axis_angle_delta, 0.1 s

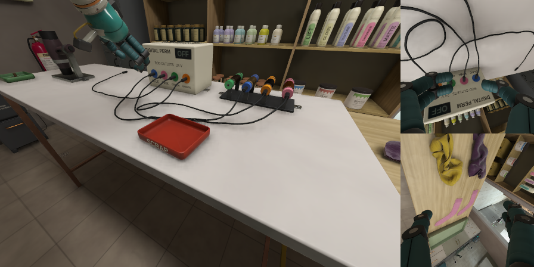R 452 -340 280, 70 -15 -70, 67 49 56, 126, tips 0 -75 146, 12 74 147, -12 74 147. L 372 512 121, 49 38 -79, -26 92 28, 46, tips 0 32 129, 12 -31 131, -12 -31 130. Base. Head 43 35. Camera 172 59 194, 60 56 -58, 68 -73 0

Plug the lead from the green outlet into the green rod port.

right position: 0.0 0.1 0.1; rotation: -0.99 0.12 -0.04 0.1
left position: 0.0 0.1 -0.1; rotation: -0.98 0.19 -0.03 0.1; gripper: 4.6; index: 0.0 0.0 0.0; middle: 0.0 0.0 0.0
base: 0.2 0.9 0.0
